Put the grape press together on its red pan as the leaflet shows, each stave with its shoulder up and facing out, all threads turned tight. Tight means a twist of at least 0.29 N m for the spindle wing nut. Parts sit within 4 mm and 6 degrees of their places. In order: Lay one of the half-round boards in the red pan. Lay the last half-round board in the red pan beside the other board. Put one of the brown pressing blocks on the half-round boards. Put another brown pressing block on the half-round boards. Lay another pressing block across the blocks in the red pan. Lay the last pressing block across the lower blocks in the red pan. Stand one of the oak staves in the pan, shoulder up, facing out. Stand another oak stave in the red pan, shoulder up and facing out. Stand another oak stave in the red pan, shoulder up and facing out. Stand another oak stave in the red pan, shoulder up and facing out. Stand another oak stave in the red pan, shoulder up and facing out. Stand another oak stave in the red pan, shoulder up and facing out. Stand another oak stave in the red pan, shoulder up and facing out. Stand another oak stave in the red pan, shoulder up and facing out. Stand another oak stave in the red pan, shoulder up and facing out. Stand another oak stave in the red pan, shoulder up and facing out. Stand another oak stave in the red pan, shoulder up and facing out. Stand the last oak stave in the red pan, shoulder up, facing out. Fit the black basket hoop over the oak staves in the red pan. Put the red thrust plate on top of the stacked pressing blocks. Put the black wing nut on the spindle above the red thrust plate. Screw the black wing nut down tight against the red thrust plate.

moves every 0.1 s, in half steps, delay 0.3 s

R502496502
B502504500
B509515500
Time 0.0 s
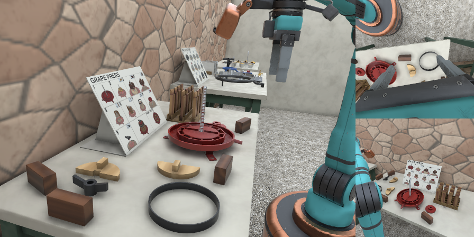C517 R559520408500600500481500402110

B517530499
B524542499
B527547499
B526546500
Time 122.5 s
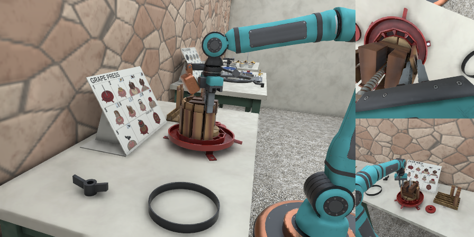C517 R531564483500600500522500403014

R495370530500480500500
R488374563500470500500
R477412610500464500500
R469460646500460500513
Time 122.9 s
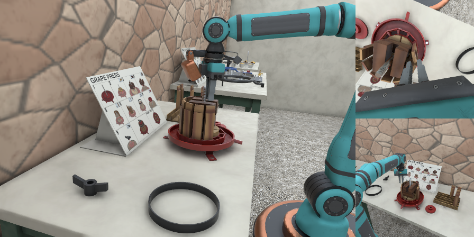C517 R531550484500600500526500403014

R465502669500460500500
R464524679500460500500
R465532682503460499500
R464534683503458499500
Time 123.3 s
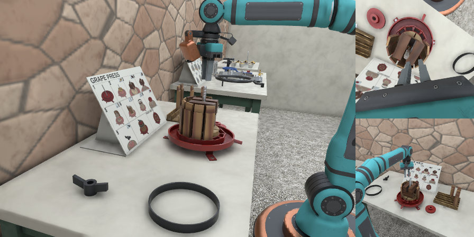C517 R527538500499600499543500410027

R465534683503458499500
R464534683503458500500
R465536682503460500500
R463536682503460500500
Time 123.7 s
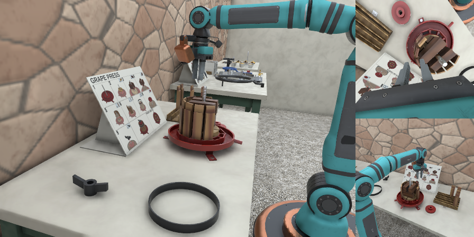C517 R521542527500600499562499421027

R463536682503460500500
R464534682501458502500
R464534682501458502500
R463534680503458501500
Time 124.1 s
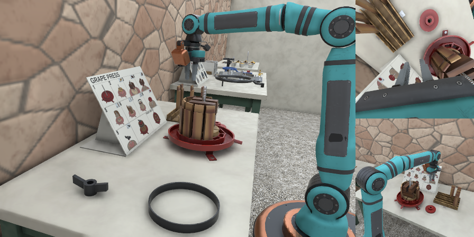C517 R515548555500600499577500437027

R464534673503460501500
R468532662502464499500
R474526635502472499500
R480520605502482499500
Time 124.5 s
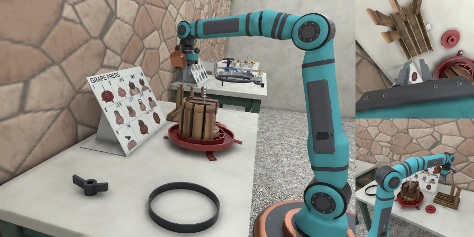C517 R509553583500600499590500456027

R489510563
hold
hold
R500496500
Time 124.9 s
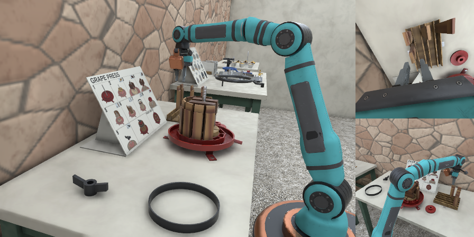C517 R505558604500600499595500469027

hold
hold
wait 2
R501494497
R501494496
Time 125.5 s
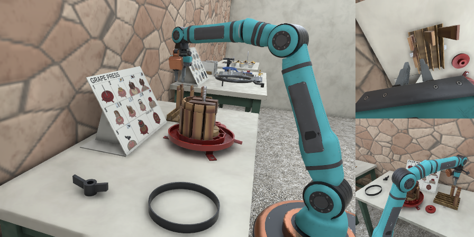C517 R504558607500600500595500470027

hold
R501496497500498500500
R501496497
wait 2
R501520498
R501544498
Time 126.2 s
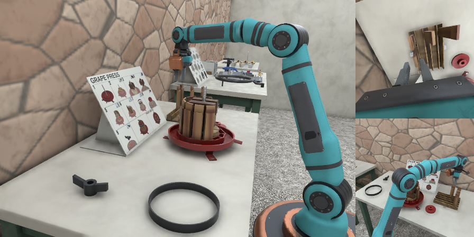C517 R504558607500600500596500471027

R501562498
R501558498
R501540498
R501520498501502502473
hold
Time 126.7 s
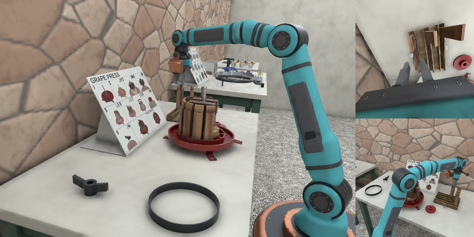C517 R504564607500600500596500471027

hold
R501498497500500500500
R501492497
R501470497
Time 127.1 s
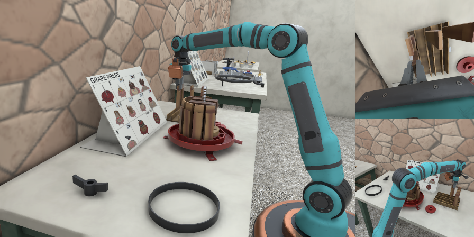C517 R504569607500600500595500470008

R505438496
R517400486500504500500
R533376473500508500500
R567378446500512500500
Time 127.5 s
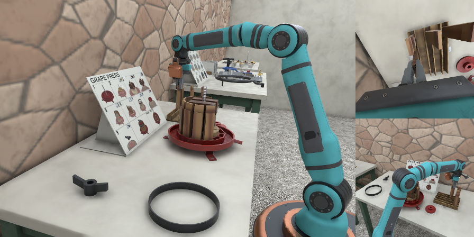C517 R504568607500600500595500470008

R597392422500516500500
R622422401500518500500
R636446390500518500500
R641470384500518500500
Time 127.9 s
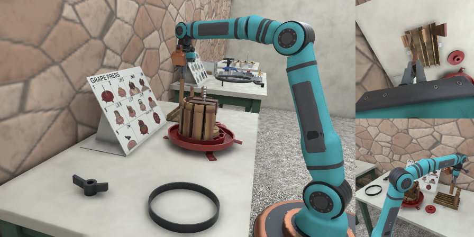C517 R510551602500600500594500466008

R643486380500518500500
R638494374500518500500
R630498364499518498500
R615500353499518498500
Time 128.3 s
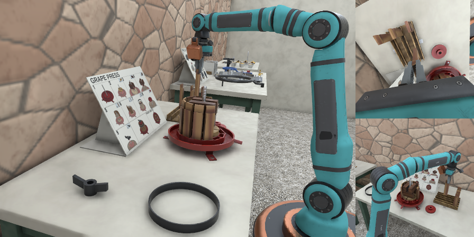C517 R530543586499600500590501457008

R600502341499518498500
R578502332500518500500
R558502324500518500500
R535500318500518500500
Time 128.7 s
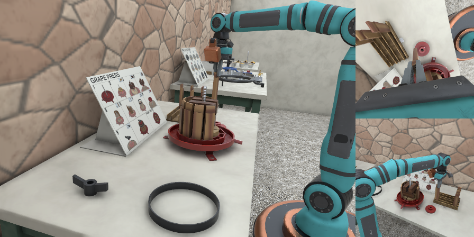C517 R550543565500600500586501449008

R516500315497518499500
R496500313497518500500
R483502315497518500500
R471506316498518501500
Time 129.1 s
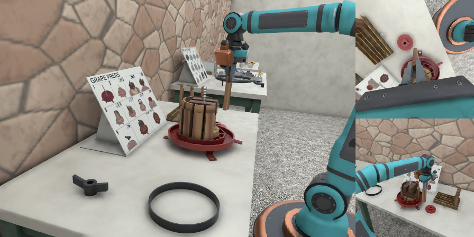C517 R559544538500600501580501441008

R463512319498518501500
R454522330497518503500
R449534351497516503500
R449540402
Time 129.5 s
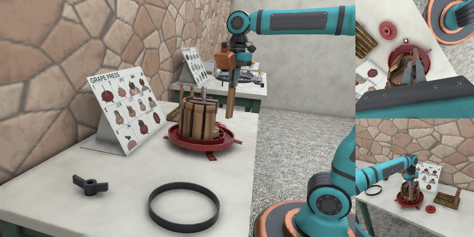C517 R556545509501600501574501433008

R454542452497506500500
R469530487
hold
R493502502
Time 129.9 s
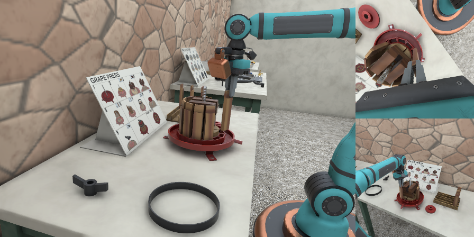C517 R549550488500600501569501427008

hold
hold
hold
hold
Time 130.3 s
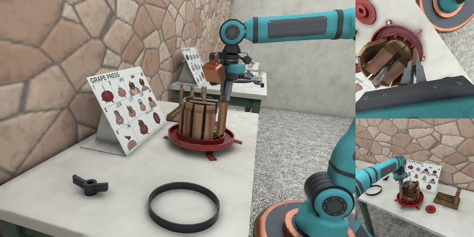C517 R546553487500600500568500427008

R501498501
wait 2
R493508510
R487518520
R487532520
R491540513
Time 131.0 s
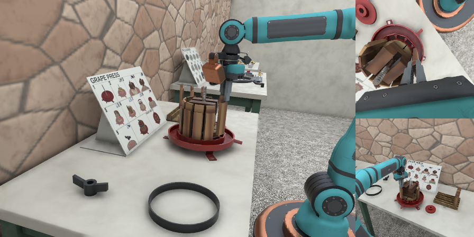C517 R545554488500600500568500427008

R499540504
R503536500
R503526500
R501516499
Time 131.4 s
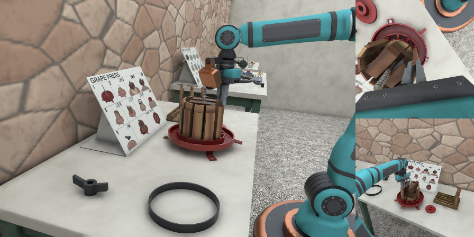C517 R543559490500600500568500427008

R500508500
hold
hold
R503498500499500501510
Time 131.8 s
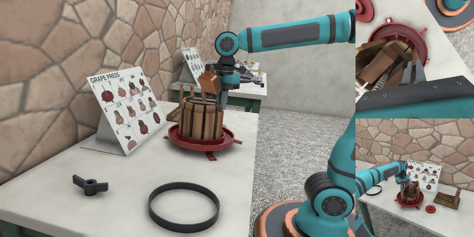C517 R543563490500600500568500427008

R503498500499500501506
hold
hold
R501494499
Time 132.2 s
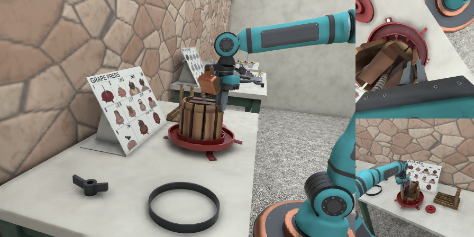C517 R543564490500600500568499427018

R501470499
R501442501
R502412510500498500500
R501396528500494500500
R498412572500488500500
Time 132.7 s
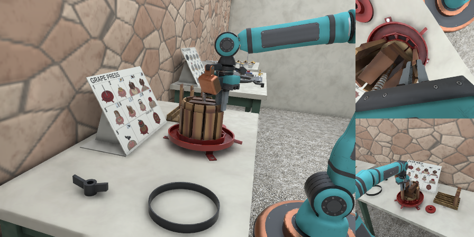C517 R543563490500600499568499427014

R496438618500484500500
R493474656501480499500
R491498674501478499513
R490514681503476500500
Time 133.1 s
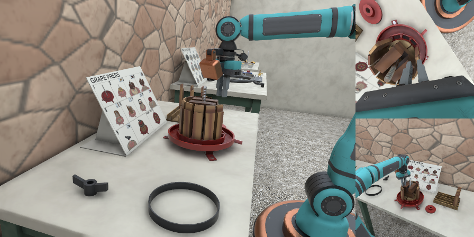C517 R543549494500600499570500429014

R492520682503476500500
R493520684503478500500
R494522683503478500500
R492522685503478500500
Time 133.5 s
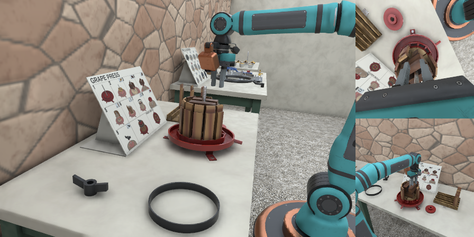C517 R541547518500600499577499437027

R493522683503476501500
R493522684502476499500
R492522683502476499500
R491524685502476499500
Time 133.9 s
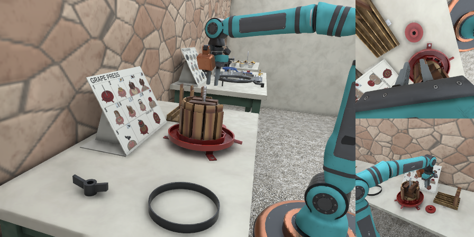C517 R540550547499600499585500447027

R491522683502478499500
R493522675503478501500
R494520664503480501500
R495516635503484501500
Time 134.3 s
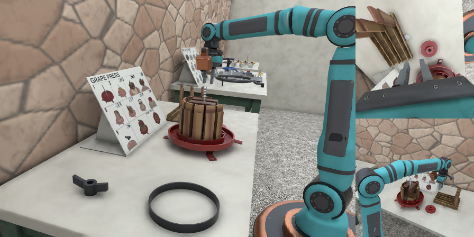C517 R538554575500600499591500458027

R495512604504490499500
R498506564504494499500
hold
R501498510
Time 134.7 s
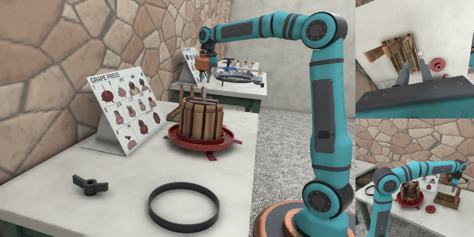C517 R537557601499600499595500468027

hold
R500498500500500500500
hold
R502500499
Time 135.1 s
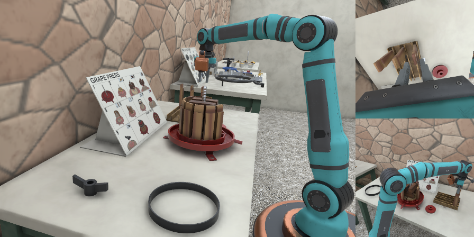C517 R537558609500600500596500471027

R501520498
R501544498500502500500
R499558498
R501558498
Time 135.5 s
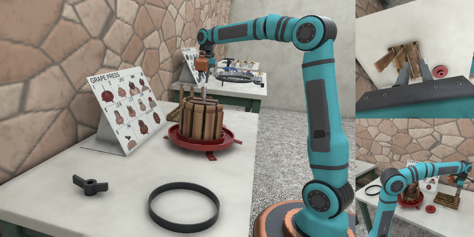C517 R536559609500600500596500471027

R501538497
R503520497500500500473
hold
hold
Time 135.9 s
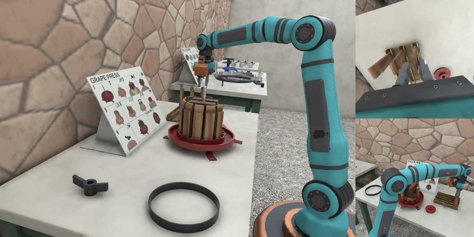C517 R536567610500600500595500470027

hold
R499494498
R501470497
R501442496
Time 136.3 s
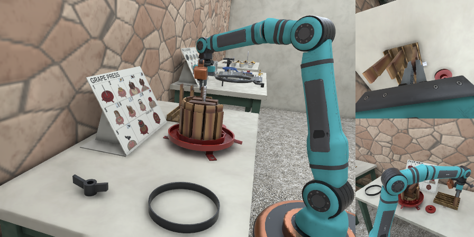C517 R536569609500600500595500470008

R505404482
R510382459
R516384419
R523400381
R530430348
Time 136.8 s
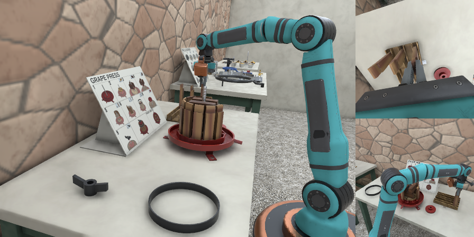C517 R536563609500600500595500470008

R533456330
R534480323
R536496321
R536508321
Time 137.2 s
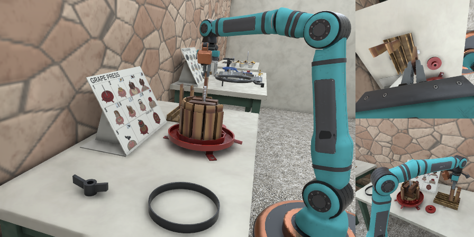C517 R539547594500600500595500470008

R535512319
R535514319
R535514319
R535514319
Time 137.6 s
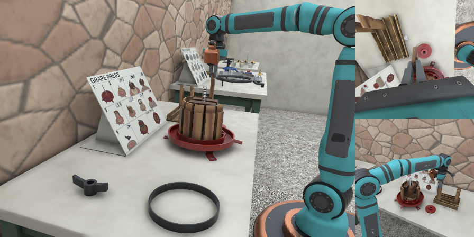C517 R544546567500600500595500470008

R535514319498498501500
R533514320
R530514321
R520514326
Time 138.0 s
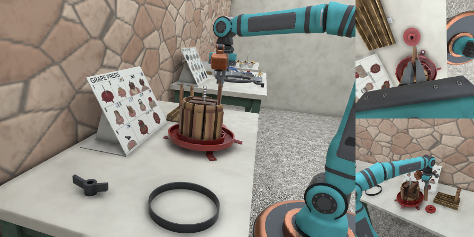C517 R549548539500600501595500470008

R508514343
R489514384
R474512429
R473510466
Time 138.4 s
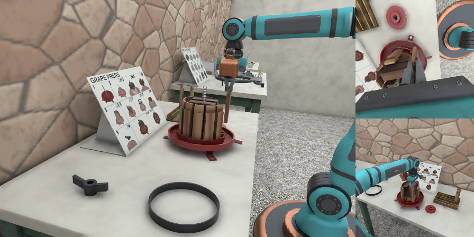C517 R554551512500600501596500471008

hold
R493500496
hold
hold
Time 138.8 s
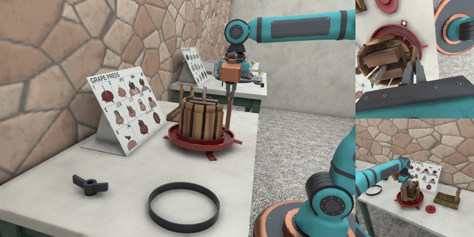C517 R551553497500600500596500471008

hold
R489508505
R478518511
R478534511
R486542509
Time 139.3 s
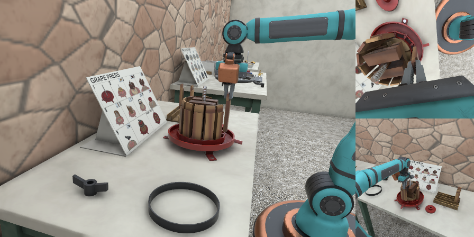C517 R550554496500600500596500471008

R497542503
R500536500
R502524499
R502516499
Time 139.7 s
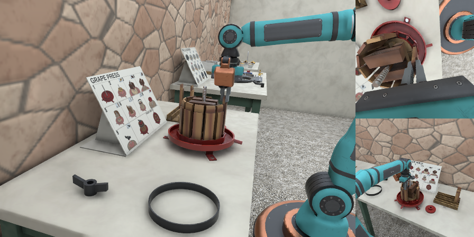C517 R547558498500600500596500471008

hold
hold
hold
hold
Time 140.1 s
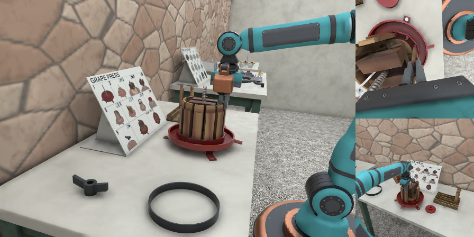C517 R547563498500600500596500471008

R502498499500500500510
R502498499500500500506
hold
hold
R502482499
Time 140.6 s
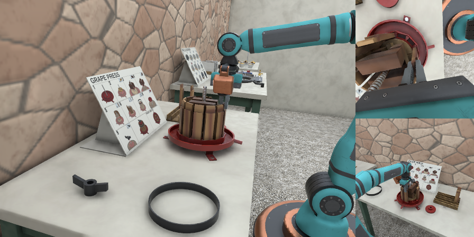C517 R547564498500600500596500471016

R502458499
R499426504
R500402513
R491402545
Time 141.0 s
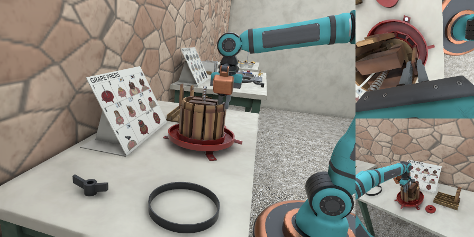C517 R547564498500600500596500471014

R481424587
R471456630
R467486659
R465506672500500500513
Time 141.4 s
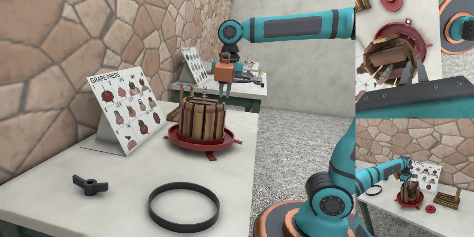C517 R547551500500600500596500471014

R464516676
R464520678
R464522678
R464522678
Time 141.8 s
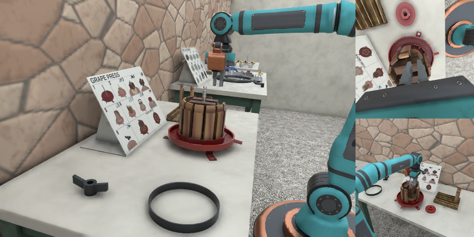C517 R541547521500600499596500471017

R464522676
R462522677
R464522676
R464522676
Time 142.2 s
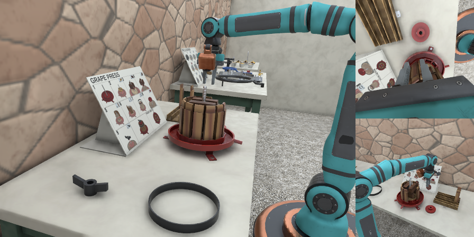C517 R535550548500600498596500471027

R464522676
R464522672
R465520665504500501500
R471518645
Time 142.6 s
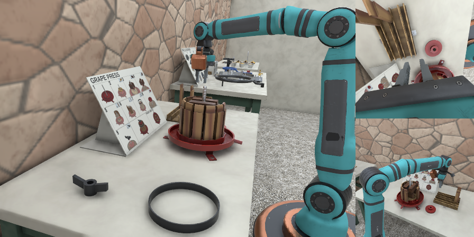C517 R529553575500600498596500471027

R477514616
R484508578
R490504543
R497500518
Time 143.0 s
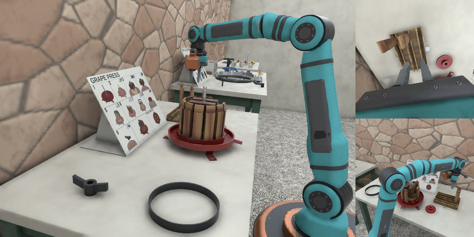C517 R524557601500600499596500471027

hold
hold
hold
hold
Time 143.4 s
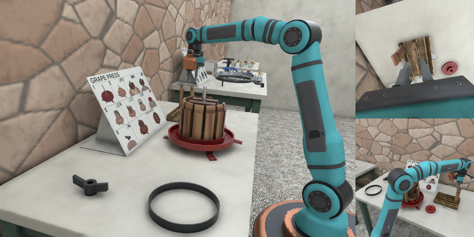C517 R521558611500600500596500471027

hold
hold
R501494496
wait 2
R501520498
R501546498500502500500
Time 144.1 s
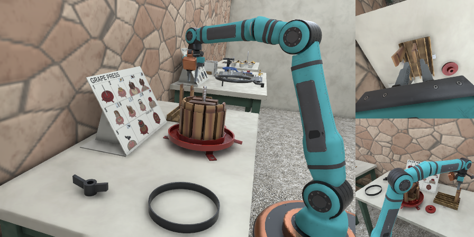C517 R521558611500600500596500471027

R501562498
R501558498
R501538497
R503520497500500500473
